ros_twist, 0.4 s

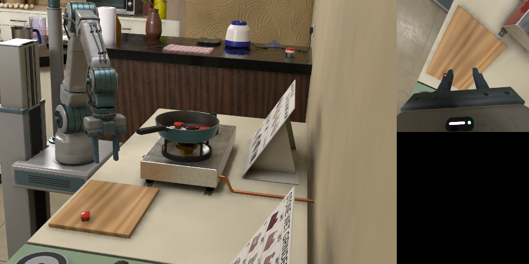R 327 -358 152, 4 -5 -100, 77 64 0, 46. Base. Camera 862 -1668 719, -19 93 -32, 98 22 4

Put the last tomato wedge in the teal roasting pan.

twist: {linear: {x: -0.014, y: -0.213, z: -0.149}, angular: {x: 0.10, y: 0.05, z: -0.51}}
gripper: {position: 0.046}
cmd_vel: {linear: {x: 0.000, y: 0.000}, angular: {z: 0.000}}
